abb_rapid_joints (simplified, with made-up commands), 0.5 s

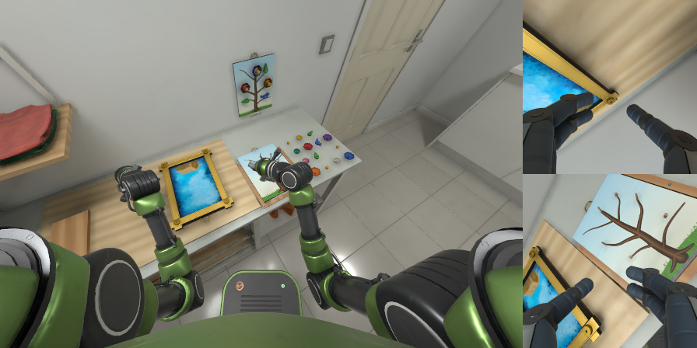R joints -21 2 130 29 -72 132, 523 2 950, 49 19 -85, -29 -88 -37, 40, tips 0 -29 146, 12 28 147, -12 28 146. L joints 23 -1 134 -33 -72 -129, 488 463 955, 50 26 -83, 19 90 39, 40, tips 0 29 145, 12 -28 146, -12 -28 147. Torso joints 543. Base. Head 0 55. Camera 103 0 1538, 57 0 -82, 0 -100 0
T_ROB_R: MoveAbsJ [-20.8,2.4,129.8,29.1,-72.3,131.9], v10, fine, tool0;
T_ROB_R: g_MoveTo 40.1;
T_ROB_R: Set_thumb [0.0,-29.2,145.7];
T_ROB_R: Set_index [11.5,28.0,146.6];
T_ROB_R: Set_middle [-11.5,28.0,146.4];
T_ROB_L: MoveAbsJ [23.3,-1.5,133.9,-32.5,-71.7,-128.7], v10, fine, tool0;
T_ROB_L: g_MoveTo 40.3;
T_ROB_L: Set_thumb [0.0,29.5,145.2];
T_ROB_L: Set_index [11.5,-28.0,146.5];
T_ROB_L: Set_middle [-11.5,-27.9,146.5];
Set_torso [542.9];
Set_base [0.0,0.0,0.0];
Set_head [0.1,55.1];

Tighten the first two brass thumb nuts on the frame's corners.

T_ROB_R: MoveAbsJ [-19.5,0.9,131.0,28.5,-68.8,131.9], v40, fine, tool0;
T_ROB_R: g_MoveTo 39.9;
T_ROB_R: Set_thumb [0.0,-29.0,145.7];
T_ROB_R: Set_index [11.5,28.4,146.4];
T_ROB_R: Set_middle [-11.5,28.5,146.4];
T_ROB_L: MoveAbsJ [23.3,-1.9,134.5,-32.7,-71.5,-128.5], v10, fine, tool0;
T_ROB_L: g_MoveTo 40.2;
T_ROB_L: Set_thumb [0.0,29.9,145.0];
T_ROB_L: Set_index [11.5,-28.6,146.4];
T_ROB_L: Set_middle [-11.5,-28.3,146.6];
Set_base [-0.1,0.0,0.0];
Set_head [0.1,55.0];
